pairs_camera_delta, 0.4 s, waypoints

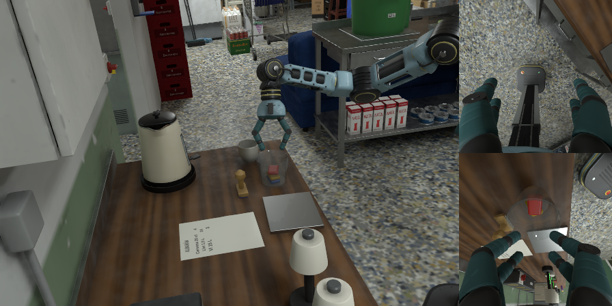R 127 -21 1229, 3 100 4, 99 -3 -15, 43, tips 19 -30 131, 19 29 131, -19 29 131, -19 -29 131. L 506 -43 773, 10 88 46, -80 -21 57, 112, tips 19 66 131, 19 -66 131, -19 -66 131, -19 66 131. Camera 690, -10 -88 -46

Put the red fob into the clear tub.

R: position x=+48 y=-63 z=-36 rotation rx=-0.1 ry=+0.0 rz=-0.2 grip=+69 thumb thumb_x=+0 thumb_y=-34 thumb_z=+0 index index_x=+0 index_y=+37 index_z=+0 middle middle_x=+0 middle_y=+36 middle_z=+0 ring ring_x=+0 ring_y=-37 ring_z=+0 | L: position x=+0 y=+0 z=+0 rotation rx=+0.0 ry=+0.0 rz=+0.1
